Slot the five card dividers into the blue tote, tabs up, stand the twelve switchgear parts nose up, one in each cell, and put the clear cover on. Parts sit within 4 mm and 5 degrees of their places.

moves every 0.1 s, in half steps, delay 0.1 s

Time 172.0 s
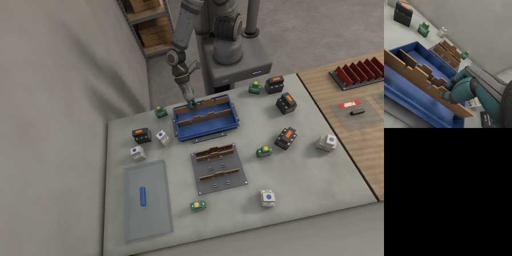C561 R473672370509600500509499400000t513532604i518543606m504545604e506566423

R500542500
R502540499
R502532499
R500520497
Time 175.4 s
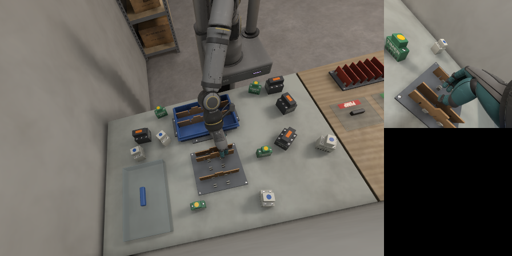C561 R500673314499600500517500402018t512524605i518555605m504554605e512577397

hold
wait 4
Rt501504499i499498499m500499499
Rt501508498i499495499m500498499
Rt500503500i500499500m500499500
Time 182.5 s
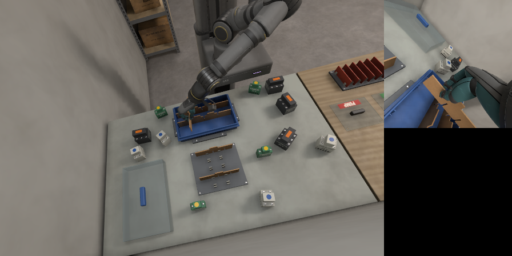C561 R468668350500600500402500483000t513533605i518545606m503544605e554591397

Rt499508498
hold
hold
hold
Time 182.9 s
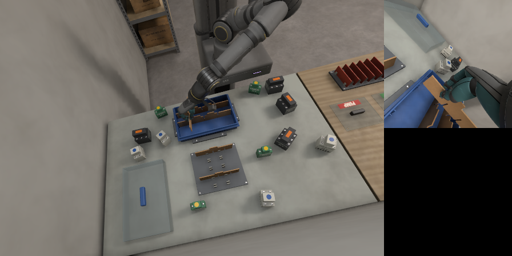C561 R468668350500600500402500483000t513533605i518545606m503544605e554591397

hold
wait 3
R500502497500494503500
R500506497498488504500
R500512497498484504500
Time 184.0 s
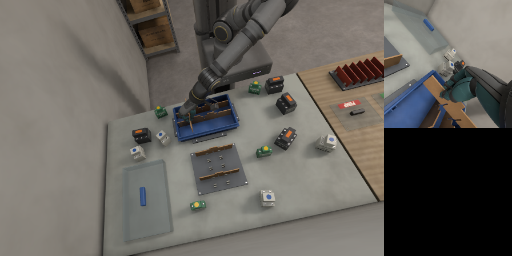C561 R469670350498600499404497473000t513533605i518545606m503544605e552588399

R499500498
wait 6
R499504498
R497508500
R497512500
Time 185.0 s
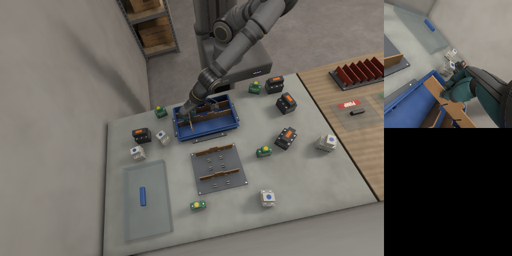C561 R469670349498600499404497473000t513533605i518545606m503544605e552588399

R500516500
R500516500
R500514500
R500510500
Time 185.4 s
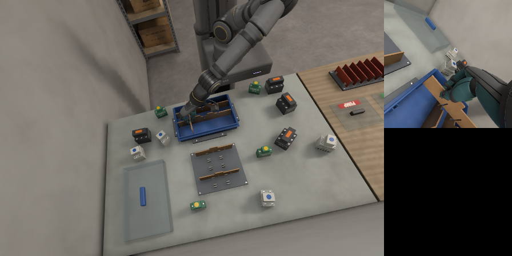C561 R469673350497600499404497473000t513533605i518545606m503544605e551588398

hold
hold
hold
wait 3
R499510498
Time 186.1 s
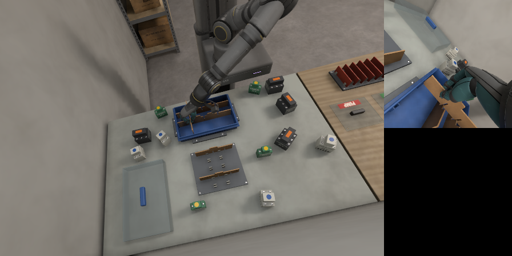C561 R469674350498600499404497473000t513533605i518545606m503544605e551588397

R497522500499500498500
R497534500
R499540498
R500538500
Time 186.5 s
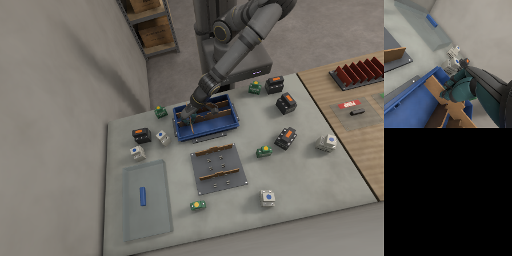C561 R468678350498600498404498473000t513533605i518545606m503544605e550589396

R500532500
R500520500
hold
hold
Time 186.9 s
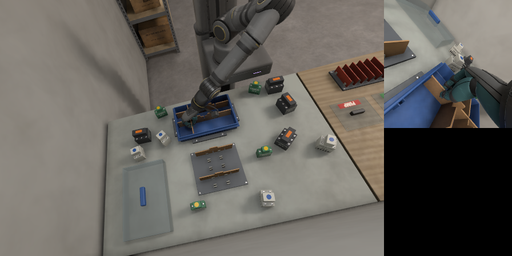C561 R469683350498600498404498473000t513533605i518545606m503544605e548590393

hold
R499500498t501503499i500498499m500498499
R499498498t500499500i500499500m500499500
Ri500501500m500501500
R500494500t500499500i500502500m500502500
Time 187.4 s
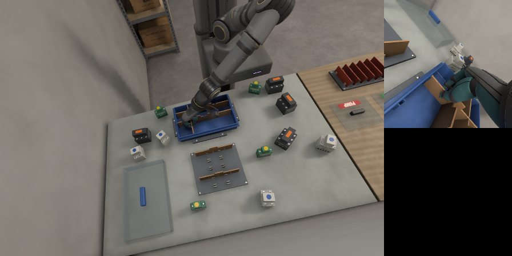C561 R469683350498600498404498473001t513532605i518546606m503544605e548590393

R500476500t500498500i500503500m500503500
R500454500t500497500i500503500m500503500
R505428489502494499500t500493500i500508500m500508500
R512414479502484499500m500508500
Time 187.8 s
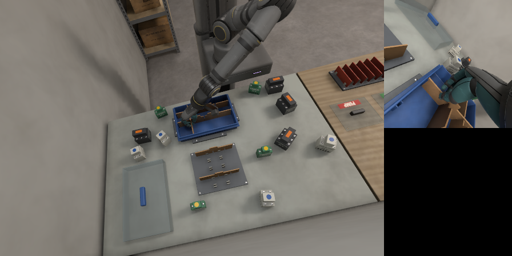C561 R469678350498600498404498472006t513529605i518549606m503547605e549589395

R519430461500472500500t500495499
R528460450500462500500t500498499m501503500
R531486440500456500500
R534496438502454499500
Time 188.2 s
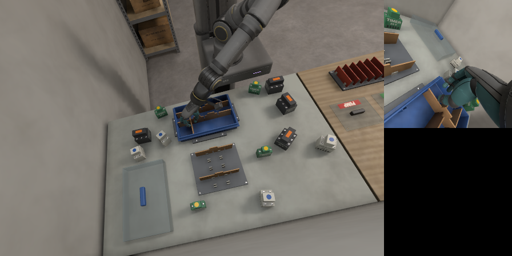C561 R472668343499600498410498457018t513524604i518555606m503555605e549583401

R535498435500452500500
R536500437500452500500
R536500437500452500500
R534498438500454500500
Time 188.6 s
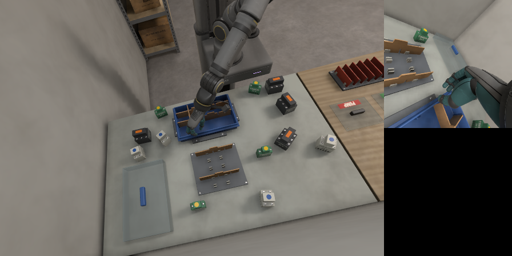C561 R478668333499600499425499434018t513524604i518555606m504555605e541578402

R534498438500454500500
R534498438499454498500i500499499
R535498435499452498500
R535498435499452498500
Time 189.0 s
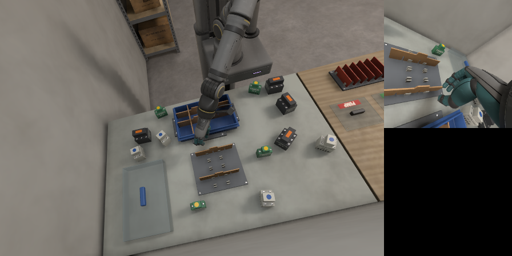C561 R484668323499600499445499416018t513524604i518554605m504555605e531575401

R536498437500452500500
R536498437502454499500e455512479
R536498437502454499500e458516473
R536498437502454499500e460520472
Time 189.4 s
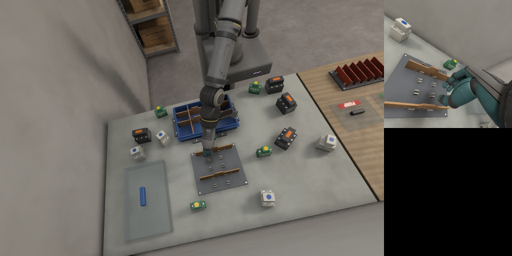C561 R490667312499600500470500405018t513524604i518554605m504555605e521576398

R534498438499452498500e459524471
R534500438499452498500e462530468
R534504438499454498500
R534510441500456500500
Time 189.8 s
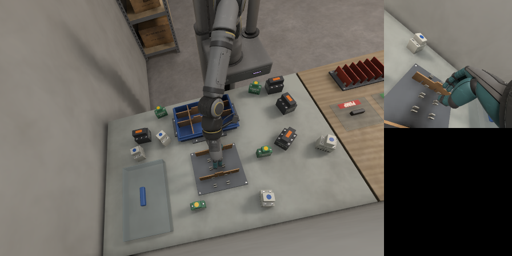C561 R496667301500600500497500400018t513524604i518554605m504555605e515580393

R526524454500466500500
R518538470500478500500
R508532487499488498500
hold
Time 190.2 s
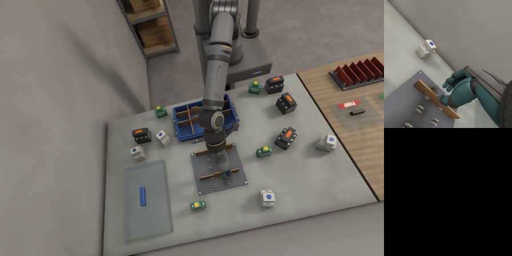C561 R501672294500600500516500401018t513524604i518554605m504555605e511587387

R500506500
hold
hold
hold
hold
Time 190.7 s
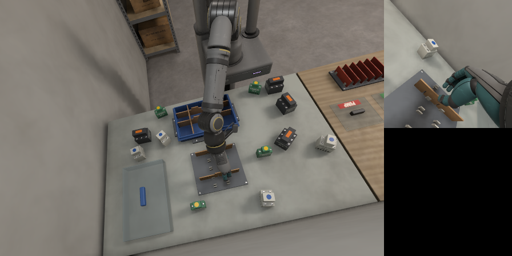C561 R501673294500600500518500402018t513524604i518554605m504555605e509588386

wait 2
R500512500t500504500i500497500m500495500
R500526500501502502500
R497536500t500504500i500496500m500495500
R497538500t500504500i500496500m500495500
R498534501i500496500m500495500
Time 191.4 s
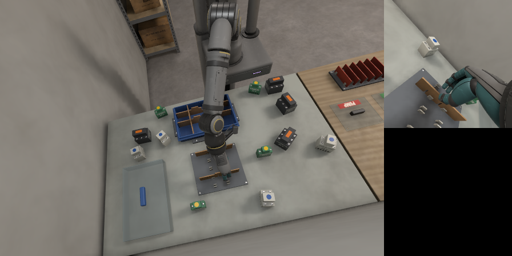C561 R501676294500600500517500401011t513528604i518551605m504550605e509589385

R500530500t500504500i500496500m500495500
Rt500504500i500496500m500495500
R500510500t500504500i500496500m500496500
Rt500499500i500496500m500500499
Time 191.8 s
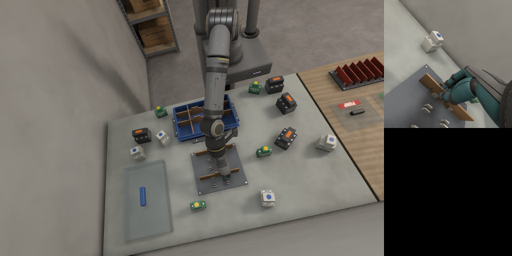C561 R501682294500600500517500401002t513531604i518547605m504545606e508592383

Rt500502499i500499500m500498499
Rt501507498i499498499m500497499
Rm500497499
Rt501508498i500497499m500497499
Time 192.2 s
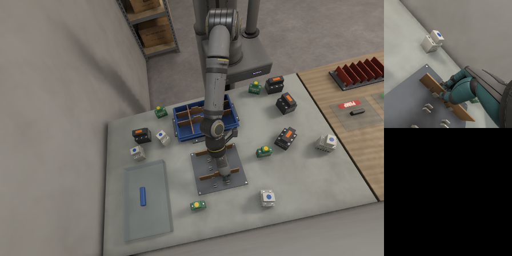C561 R501682294500600500517500401000t513531604i518544605m504544605e508592383

Rt500507498
hold
R500498500m500496498
R499486498
R499472498
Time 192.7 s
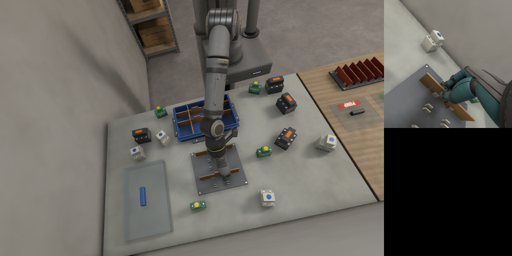C561 R501682294500600500517500401000t513532604i518544605m503544606e508592383

R500446500
R500426503500498500500
R502412516500490500500
R499412533500482500500
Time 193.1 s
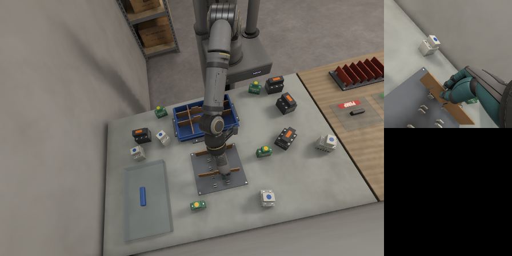C561 R501675294499600500517500401000t513532604i518545605m503544605e509589385

R499434553500470500500
R498462566500462500500
R497486571500456500500
R497496574502454499500
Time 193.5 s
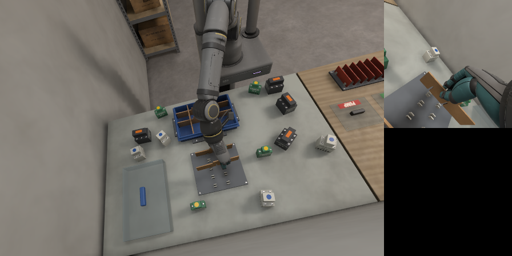C561 R501663301499600500531500405000t513532604i518545605m503544605e507581393

R498498576502454499500
R498500576502454499500
R498500576500454500500
R498500576502454499500
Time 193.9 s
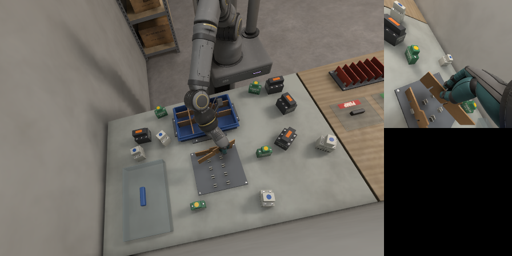C561 R500663314499600500555500416000t513532604i518545605m503544605e503577399

R498500576502454499500
R498500576502454499500
R498500576502454499500
R497500574500454500500
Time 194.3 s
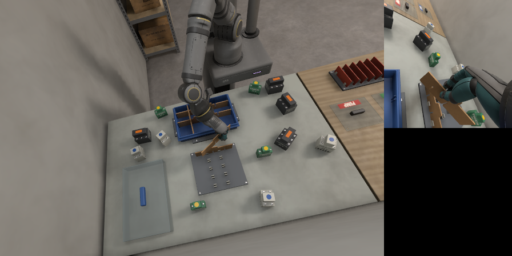C561 R500663327500600500575500434000t513532604i518545605m503544605e501575404

R499498573500454500500
R498500576502454499500
R498500576502454499500
R498500576502454499500
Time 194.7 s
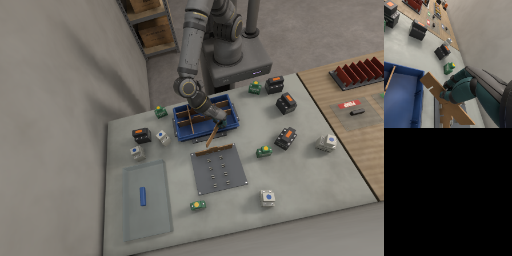C561 R499662339500600499590500456000t513532604i518545605m503544605e500573408

R498500576500454500500
R498500576501454502500
R497500574501454502500i499496498m501497499
R499500573503454500500
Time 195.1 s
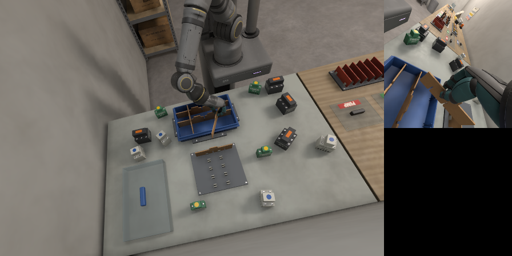C561 R499663354500600499599500485000t513532604i518545605m503544605e501570413

R499504573502456499500
R498510568502458499500
R499524553502468499500
R499534533503480500500
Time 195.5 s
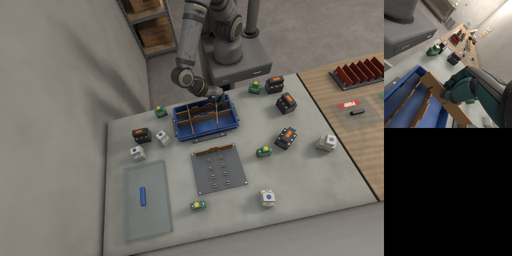C561 R499663365500600499600500508000t513532604i517544605m504544606e502569415

R501530514501490502500
hold
hold
hold
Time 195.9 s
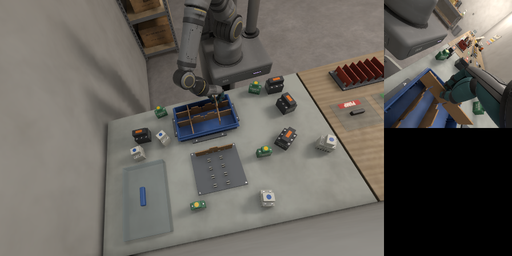C561 R498668369500600500599500517000t513532604i517544605m504544606e501570414

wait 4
Rt501506498
hold
Ri500497499
hold
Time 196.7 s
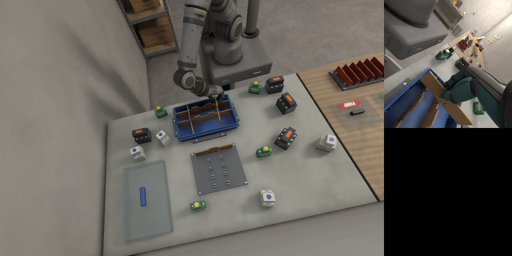C561 R499668369500600500599500517000t513532604i517544605m504544606e501570414

hold
Rt500506498
hold
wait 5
R498504501498494497500
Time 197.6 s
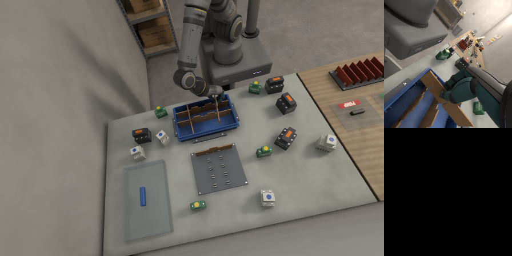C561 R499668369500600500599500517000t513532604i518545605m504544606e501570414

R498506501495488494500
R497512500493484490500
R497514500494484492500
R500512500495488494500
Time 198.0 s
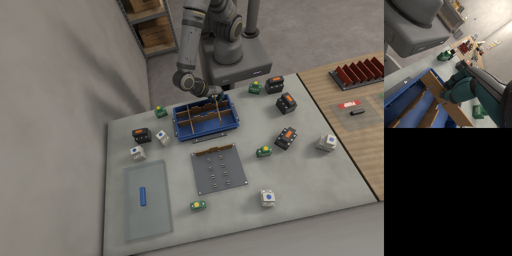C561 R498669369503600497597497523000t513532604i518545605m504544606e500571413

R500506500
hold
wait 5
R500504500
R500508500
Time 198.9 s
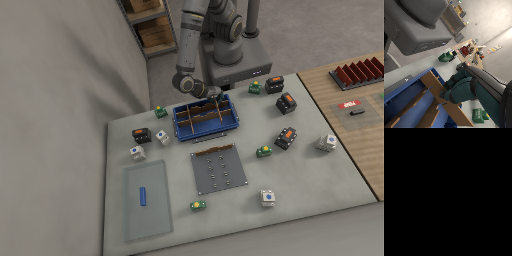C561 R498670369506600496596496527000t513532604i518545605m504544606e498572412

R500514500
R499516498
R499516498
R499514498
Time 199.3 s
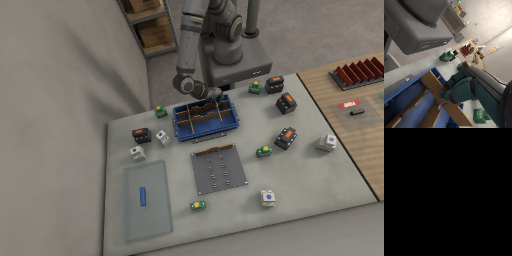C561 R498672369506600496596496527000t513532604i518545605m504544606e497572411

hold
R502504499
hold
hold
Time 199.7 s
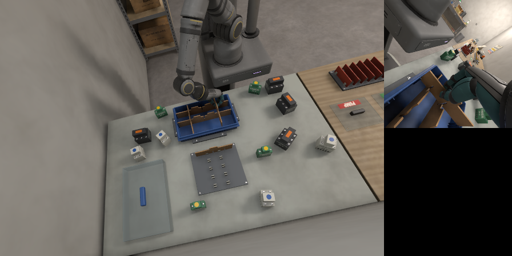C561 R498674369506600496596496527000t513532604i518545605m504544606e497573410

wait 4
R500512500
R500524500
R500536500
R499540498
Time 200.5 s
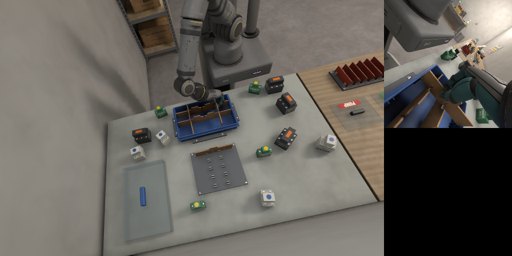C561 R498677369506600496596496527000t513532604i518545605m504544606e495574408

R499536498
R500530500
R500518500
hold
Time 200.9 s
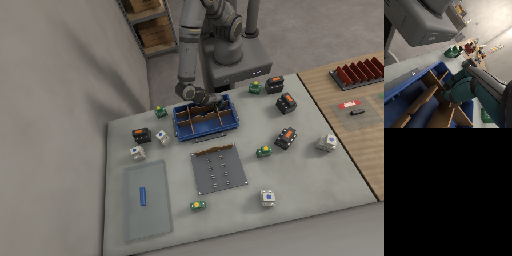C561 R498682369506600496596496527000t513532604i518545605m504544606e493576406

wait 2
Rt500503499i500498499m500499499
R499498498t501500500i500499500m500499500
Rt500499500i500501500m500501500
R499494498t500498500i500502500m500502500
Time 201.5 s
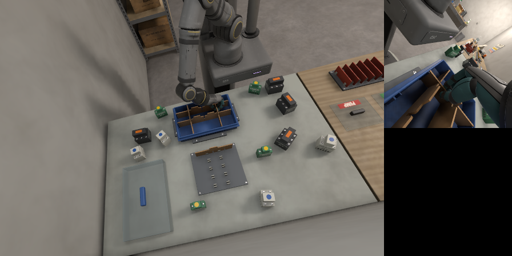C561 R498683369506600496596496527000t513532605i518545605m504544606e493577405

R500474500t500498500i500503500m500503500
R500450497502502499500t500497500i500503500m500503500
R501424492502508499500t500493500i500507500m500509500
R501414482501518502500t500495500
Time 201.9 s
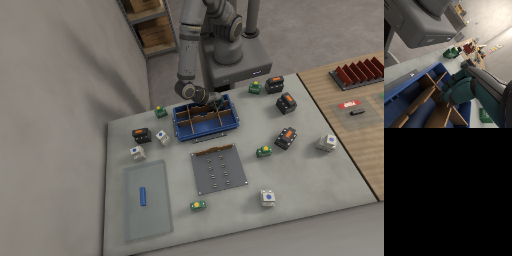C561 R498678369506600496596496527006t513529605i518548605m504547606e494575407

R499430468501530502500i500505500
R499458458501540502500t499499500
R497484452502544499500
R498496450502548499500
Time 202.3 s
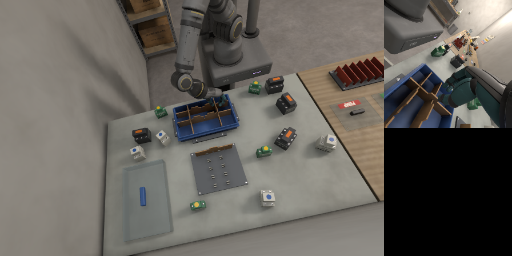C561 R498667364504600496599496510017t513525605i518554605m504554606e499571412

R498500450501548502500
R498500450501548502500
R498500450501548502500
R498500450500548500500
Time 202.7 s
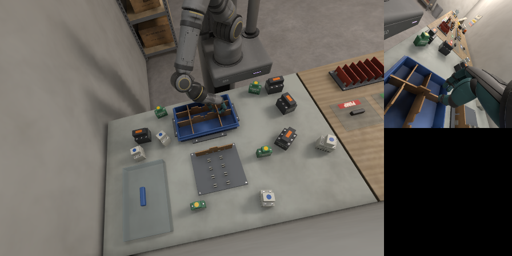C561 R498667356502600496598497482017t512525605i518554605m504555606e499571412

R499500451501550502500
R499498451501550502500
R499498451501548502500
R498498450500548500500
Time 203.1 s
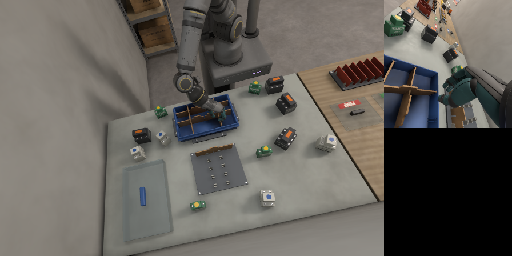C561 R498667347501600497589498454017t512525605i518554605m504555606e500571412

R500500448502548499500
R500500448502548499500
R498500450502548499500
R498500450500548500500
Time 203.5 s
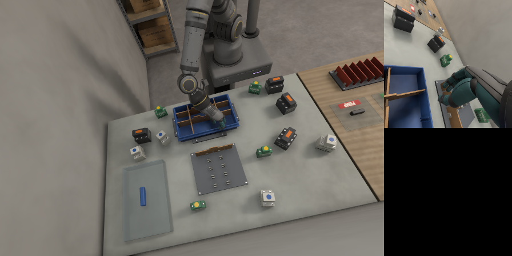C561 R498667339500600498573498432017t512525605i518554605m504555606e501571411

R498500450500550500500
R498500450500550500500
R498498450502548499500
R498500450502548499500
